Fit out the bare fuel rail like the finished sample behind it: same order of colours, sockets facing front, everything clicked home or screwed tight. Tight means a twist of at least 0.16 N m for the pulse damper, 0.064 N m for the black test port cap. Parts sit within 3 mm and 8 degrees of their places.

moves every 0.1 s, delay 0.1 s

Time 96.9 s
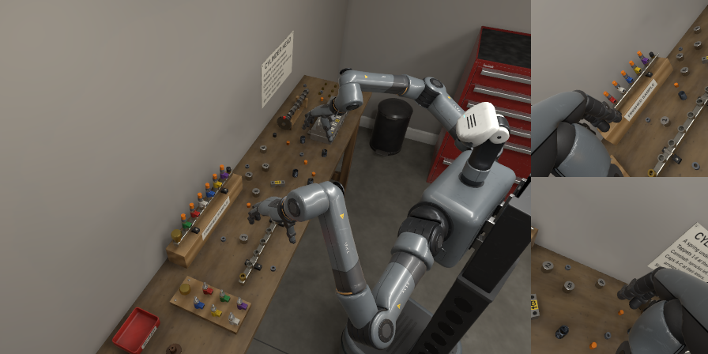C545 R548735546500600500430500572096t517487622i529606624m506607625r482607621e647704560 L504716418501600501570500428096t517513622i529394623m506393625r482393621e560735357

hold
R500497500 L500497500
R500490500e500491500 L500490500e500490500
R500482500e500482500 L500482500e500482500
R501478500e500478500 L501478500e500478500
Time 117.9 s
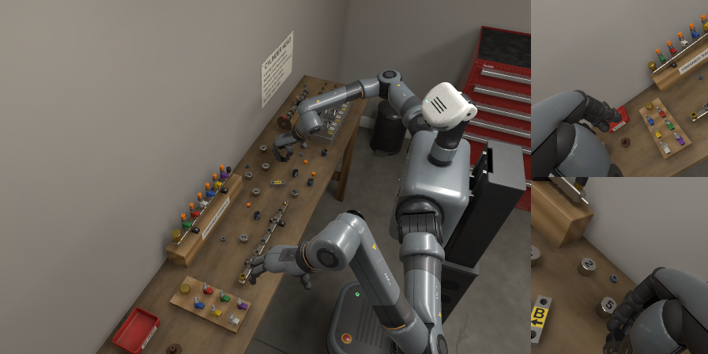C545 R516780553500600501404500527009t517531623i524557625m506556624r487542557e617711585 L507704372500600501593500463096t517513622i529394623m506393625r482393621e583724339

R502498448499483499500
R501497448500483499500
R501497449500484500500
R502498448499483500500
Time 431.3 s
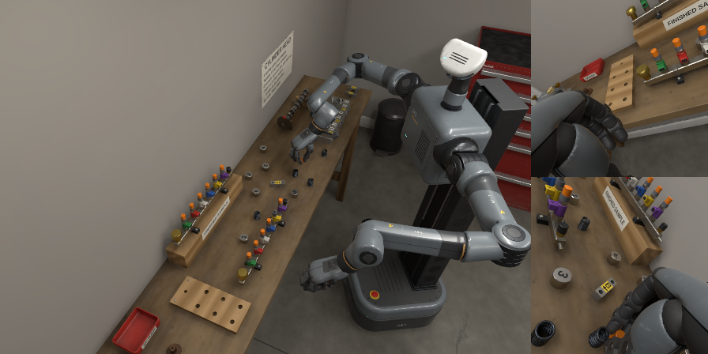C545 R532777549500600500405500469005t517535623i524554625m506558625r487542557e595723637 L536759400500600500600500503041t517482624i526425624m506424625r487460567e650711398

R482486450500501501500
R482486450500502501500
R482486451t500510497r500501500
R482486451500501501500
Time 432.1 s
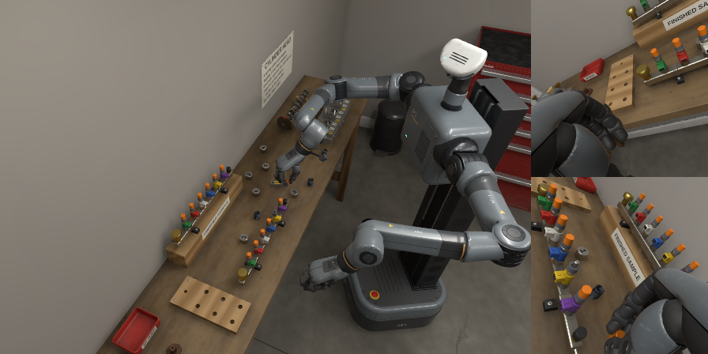C545 R515765506501600500404501473004t517535623i524554624m506558625r486543557e569724597 L536759400500600500600500503041t517482624i526425624m506424625r487460567e650711398

R481495451500501501500i500495498m500491496
R482502453
R484508460499501501500e502501455
R488511471
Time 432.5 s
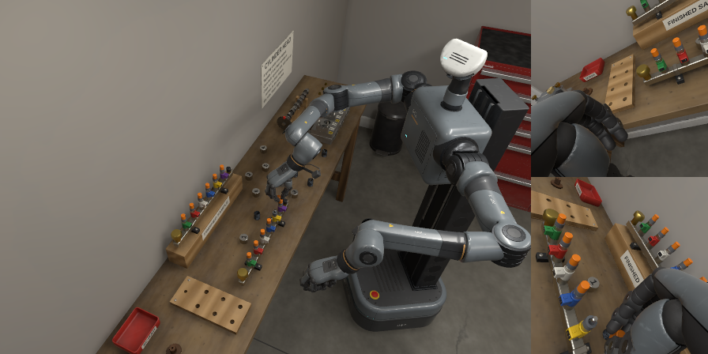C545 R507765486501600500403501474004t517535624i524554624m506558625r486543557e567722574 L536759399500600500600500503041t517482624i526425624m506424625r487460567e650711398

R493508485499501501500
hold
Rt501511496i500496498m500492496
Rt500509497i500497499m500493497
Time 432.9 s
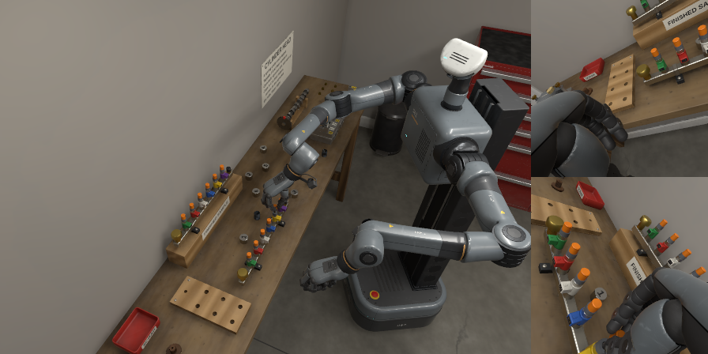C545 R506767482500600500403500475004t517535624i524554624m506558625r486543557e568722569 L536759400500600500600500503041t517482624i526425624m506424625r487460567e650711398

R500501500
R500504499
R500508499
R500510500
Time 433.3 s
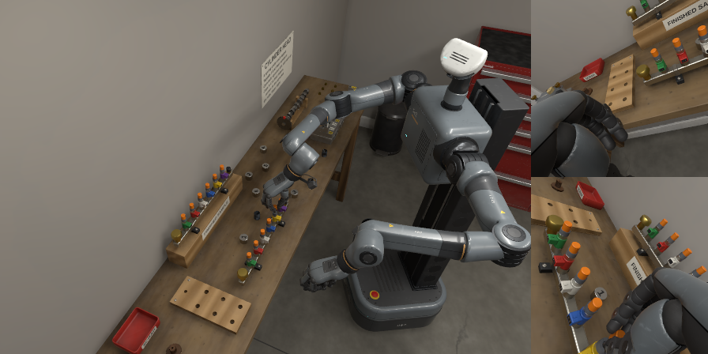C545 R506769482500600500403500475005t517535623i524555624m506558625r486543557e568722569 L536759400500600500600500503041t517482624i526425624m506424625r487460567e650711398

R500511501
R500509501
R500507500
R500504500
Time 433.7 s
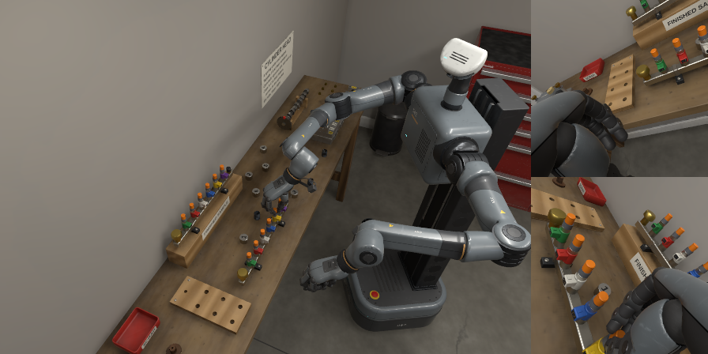C545 R506773482500600500403500475005t517535623i524554624m506558625r486543557e568724569 L536759400500600500600500503041t517482624i526425624m506424625r487460567e650711398

Rt501510497
Rt501512497i500496499m500492497
R500502500500500500500t501513496i500495498m500491496
Rt501510497i500496499m500493497
Rt500503499i500499500m500498499
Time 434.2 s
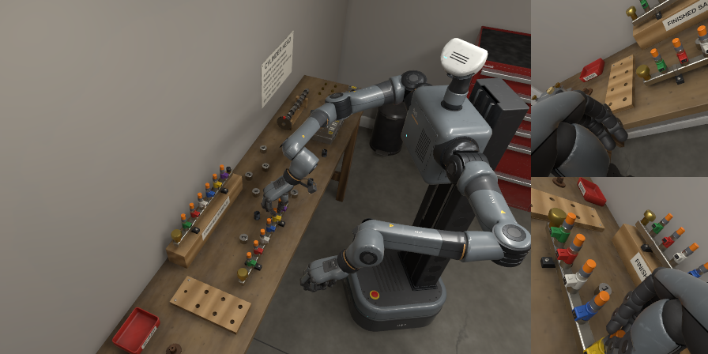C545 R506773482500600499403500475004t517535624i524554624m506558624r486543557e568724569 L536759400500600500600500503041t517482624i526425624m506424625r487460567e650711398

R500501500t500499500i500501500m500501500
Rt500499500i500502500m500501500
R500500500t500498500i500502500m500502500
R500499501t500498500i500503500m500503500
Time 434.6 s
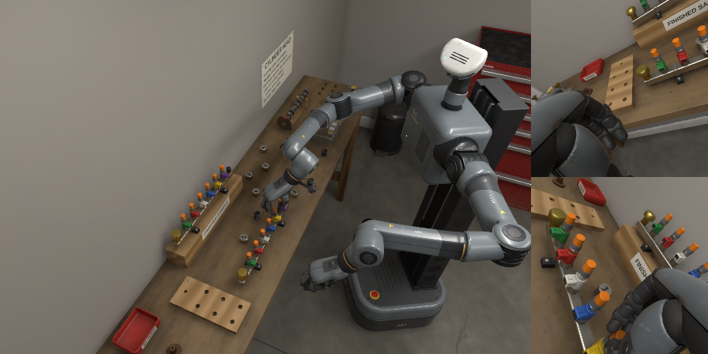C545 R506773482500600499403500475008t517533624i524555624m506560624r486543557e568724569 L536759400500600500600500503041t517482624i526425624m506424625r487460567e650711398

R500497501t500495500i501508500m500506500r500499502
R500495500t500490500i501514500m500510500r500499505
R499492500t500488500i501516500m500512500r500498506
R493490500501500498500r500498506
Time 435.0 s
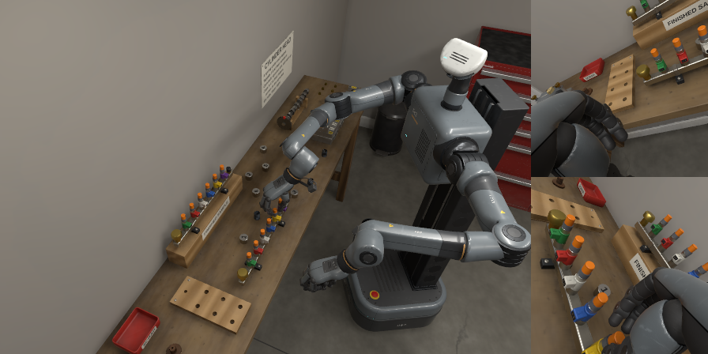C545 R505771482500600500403500475030t517523624i526569624m506571624r487541561e568723569 L536759400500600500600500503041t517482624i526425624m506424625r487460567e650711398

R485489499502500495500m500504500r500499505
R478493498502500493500
R477499498501500494500r500500502
R486505499501500497500
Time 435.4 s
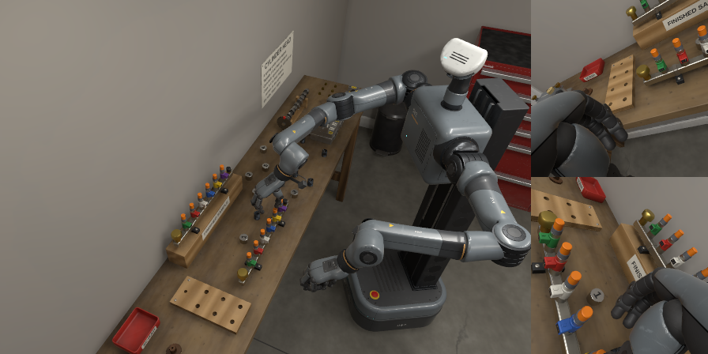C545 R499768482508600502403508475039t516519624i526575624m506574624r487540566e569720563 L536759400500600500600500503041t517482624i526425624m506424625r487460567e650711398

R496509500
R500512501
R500516501
R499519501t501500500
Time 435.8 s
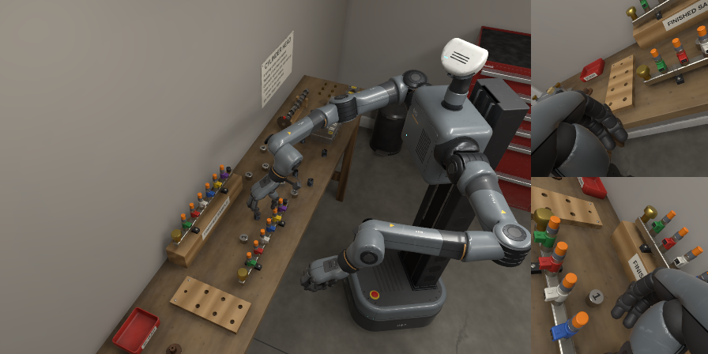C545 R497770482510600502404510475039t516519623i526575624m506574624r487540567e570718557 L536759400500600500600500503041t517482624i526425624m506424625r487460567e650711398

R498522501
hold
hold
R498506502t502498501i500501500m500501500
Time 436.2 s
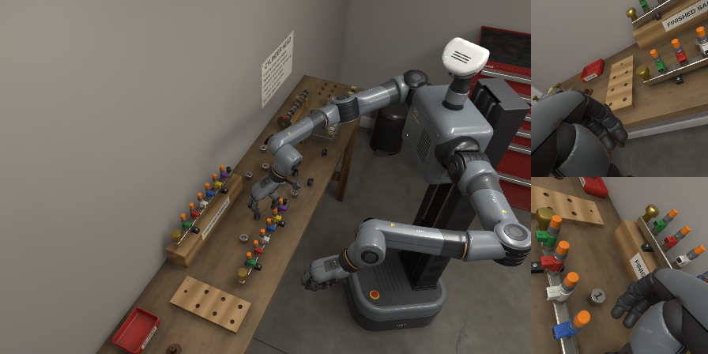C545 R497771482511599502404511475038t516520622i526575624m506574624r487540567e571718556 L537758400500600500600500503041t517482624i526425624m506424625r487460567e650711398

R500491502t502497502
R510477500499500503500
R524468501498500504500e492500528
R538474504499500504500t499501499
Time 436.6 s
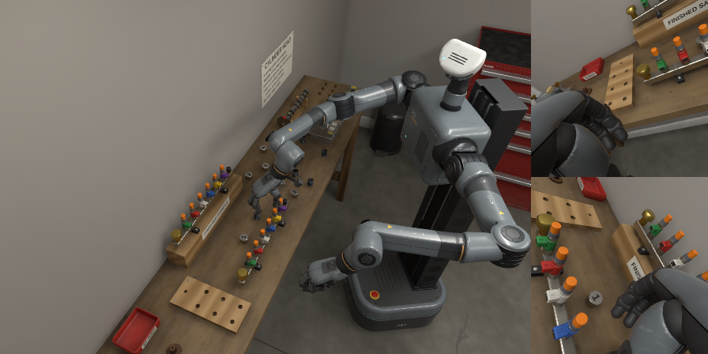C545 R501763482508600501404508475042t518517624i526576624m506575625r487540567e568718563 L535759399500600500600500503041t517482624i526425624m506424625r487460567e650711398

R545482504499500504500t499501499
R547487503499500503500
R546488502500500503500
R541488502500500502500
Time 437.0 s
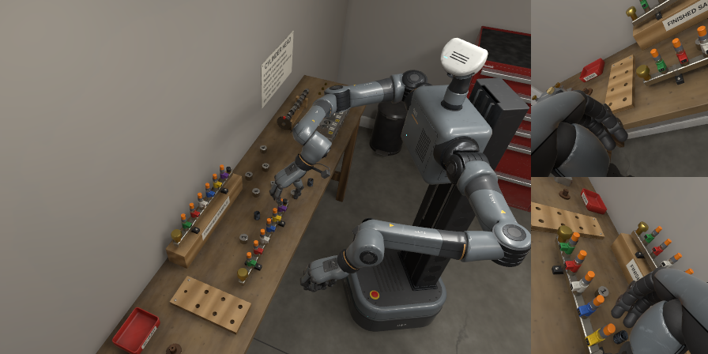C545 R518756483502600500403502475041t517518623i526576624m506575625r487540567e567718573 L536759400500600500600500503041t517482624i526425624m506424625r487460567e650711398

R535489502500500502500e499499508
R521493501
R507498501
R500500500
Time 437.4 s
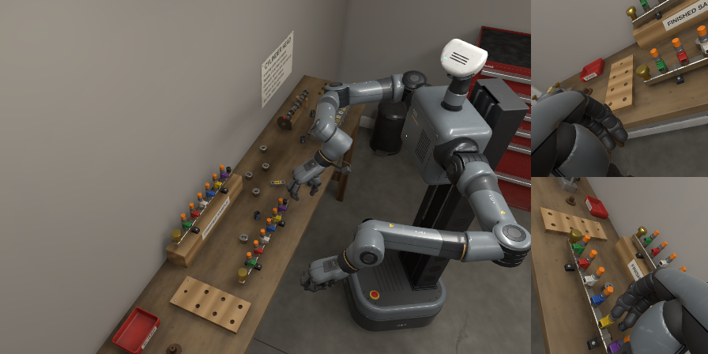C545 R530752483499600500403499475041t517518623i526576624m506575625r487540567e566717577 L536759400500600500600500503041t517482624i526425624m506424625r487460567e650711398

hold
hold
hold
R501499500
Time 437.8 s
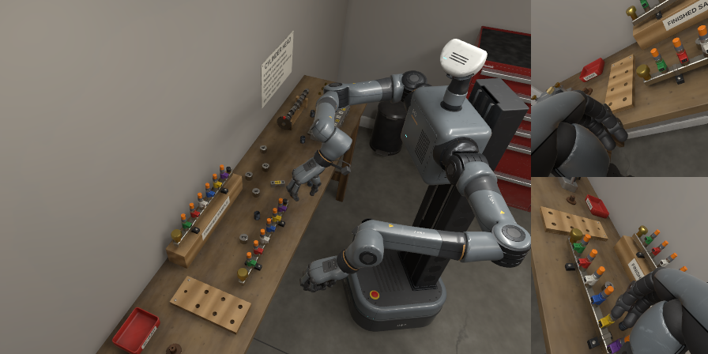C545 R530753483500600500403500475041t517518623i526576624m506575625r487540567e566717577 L536759400500600500600500503041t517482624i526425624m506424625r487460567e650711398

hold
hold
hold
hold
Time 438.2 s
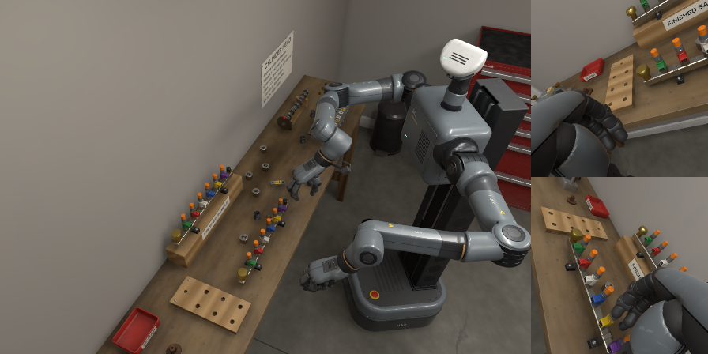C545 R530752483500600500403500475041t517518623i526576624m506575625r487540567e566717577 L536759400500600500600500503041t517482624i526425624m506424625r487460567e650711398

hold
hold
hold
hold
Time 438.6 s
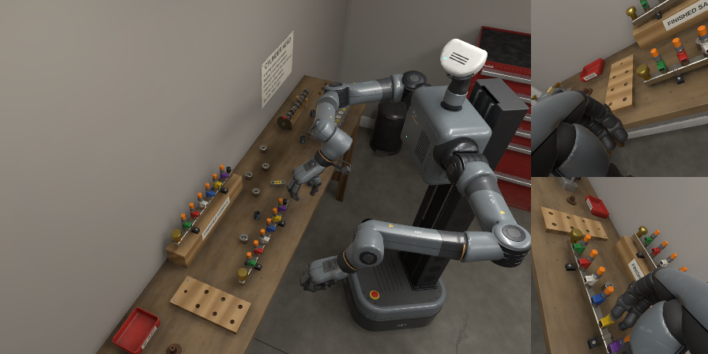C545 R530752483500600500403500475041t517518623i526576624m506575625r487540567e566717577 L536759400500600500600500503041t517482624i526425624m506424625r487460567e650711398

done
